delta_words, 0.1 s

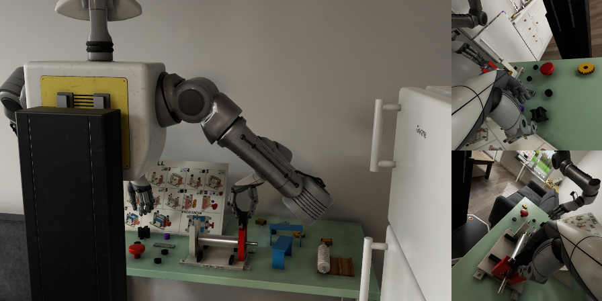R 65 536 1453, 0 100 0, -98 0 18, 22, tips 15 31 134, 25 69 135, 7 69 135, -11 68 131. L -328 594 1648, 0 100 0, -66 0 75, 47, tips 13 -19 134, 25 -82 135, 6 -83 135, -11 -83 131. Base. Camera 707, 0 21 98, 100 -1 0

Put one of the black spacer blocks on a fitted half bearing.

R right 0 close 15t501519494i499489496m500495498r500497499 L right 8 down 20 near 7 cw 9 open 1t500500500i500500500m500500500r500500500 B500500500
